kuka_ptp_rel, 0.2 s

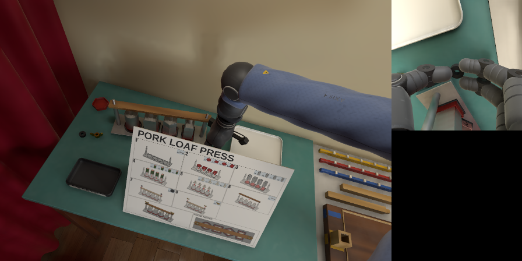R joints 114 44 -125 112 -67 8 0, 714 -288 865, 0 0 -100, -90 44 0, 10, tips 0 -19 158, 15 12 159, -15 15 160. Torso joints 629. Base. Camera 284 -190 1608, 56 -2 -83, 16 -98 13

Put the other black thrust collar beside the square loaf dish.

PTP_REL {A1 -1.55, A2 -0.25, A3 -0.63, A4 -0.41, A5 1.27, A6 -1.37, A7 0.27}
GRIP(0.0)
